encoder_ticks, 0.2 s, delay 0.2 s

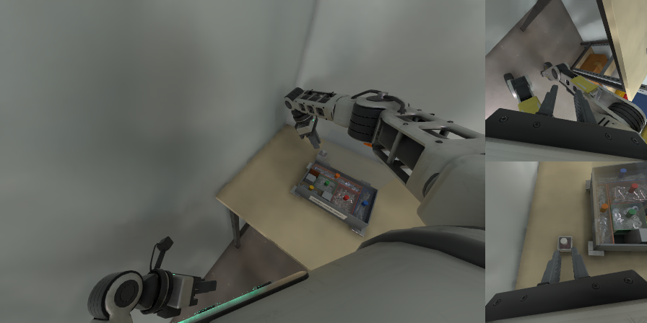R joints 71 33 -91 38 65 -100 -40, 476 -462 877, -43 -45 -78, -73 69 0, 21. L joints -34 4 -12 132 31 -95 172, 163 60 816, -9 -56 -82, -37 -75 55, 32. Torso joints 472. Base. Head -18 50. Camera 113 -24 1340, 61 -20 -77, -31 -95 0
2853,2429,1008,2479,2783,912,1597,21,1660,2090,1906,3549,2399,970,4008,32,472,0,0,2048,1843,2620

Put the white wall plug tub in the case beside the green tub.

2843,2446,1007,2496,2780,921,1599,32,1660,2090,1906,3549,2398,970,4008,32,472,0,0,2048,1844,2620
